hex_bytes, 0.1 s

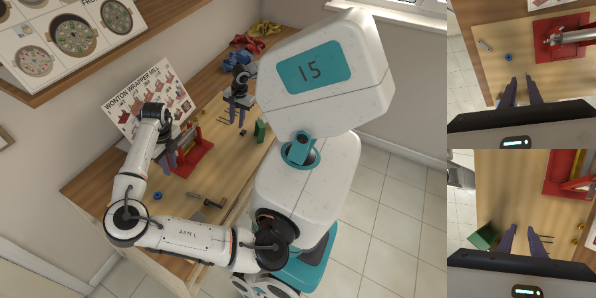R 60 809 833, -2 100 0, -85 -2 53, 34. L -188 724 516, 0 100 1, 52 0 86, 26. Base. Camera 1773, 0 77 64, 100 0 0

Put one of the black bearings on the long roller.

78C7A48868107F77F5BB2800800800800800800CB3800800800
